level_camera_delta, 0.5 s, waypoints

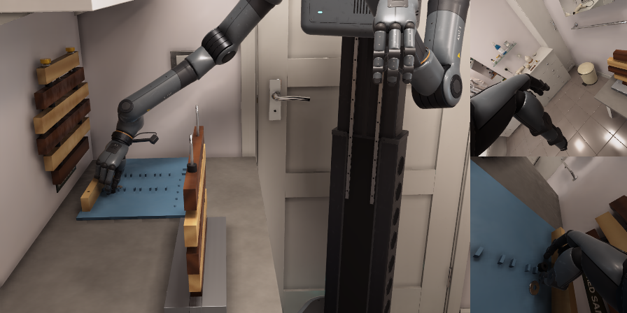R -387 597 1444, -22 97 0, -31 -7 -95, 16, tips 16 24 123, 26 69 125, 6 44 75, -13 40 66. L 263 163 918, 0 100 0, 23 0 97, 96, tips 17 13 122, 29 -106 123, 6 -107 125, -18 -107 121. Camera 627, -1 33 94, 100 2 0

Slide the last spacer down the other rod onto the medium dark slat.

R500500500500500500494t500504500i499496500m500500500r500500500 L500500500
